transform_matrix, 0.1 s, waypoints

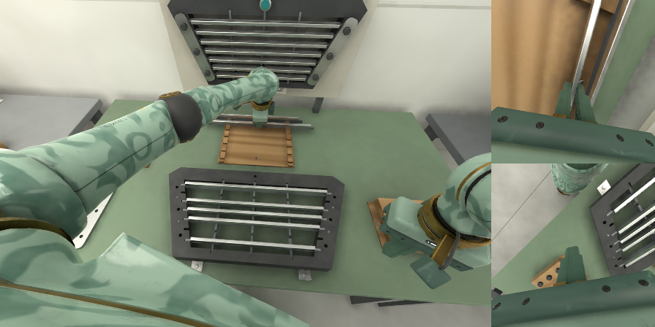R 321 -179 152, -1 1 -100, 15 99 1, 0. L 682 213 33, 29 10 -95, 90 31 30, 8. Base. Head 23 53. Camera 123 29 545, 56 24 -80, 40 -92 0
right matrix: -0.988 0.155 -0.006 0.321 0.155 0.988 0.007 -0.179 0.007 0.006 -1.000 0.152; gripper: 0.000
left matrix: -0.328 0.901 0.286 0.682 0.945 0.312 0.099 0.213 0.000 0.302 -0.953 0.033; gripper: 0.008
base: 0.000 0.000 0.000
head: 0.408 0.920

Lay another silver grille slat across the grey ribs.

right matrix: -0.987 0.163 -0.001 0.322 0.163 0.987 -0.003 -0.179 0.001 -0.004 -1.000 0.152
left matrix: -0.337 0.898 0.283 0.683 0.941 0.321 0.104 0.215 0.003 0.301 -0.954 0.049; gripper: 0.000
head: 0.407 0.919
